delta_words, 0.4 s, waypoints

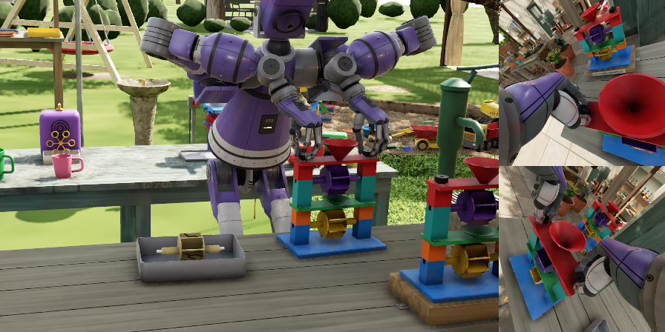R 154 414 1721, 0 100 0, 80 0 -60, 20, tips 14 26 124, 24 60 126, 6 61 125, -10 40 63. L 320 415 1785, 0 100 0, -82 0 57, 19, tips 16 -29 124, 24 -62 126, 6 -64 125, -10 -40 61. Base. Camera 665, 1 25 97, 100 -4 0

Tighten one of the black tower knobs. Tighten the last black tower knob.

R cw 38 close 15t503516496i498490496m499492496r500500495 L up 1 cw 39 close 16t500482494i499509497m500507497r500499496 B500500500
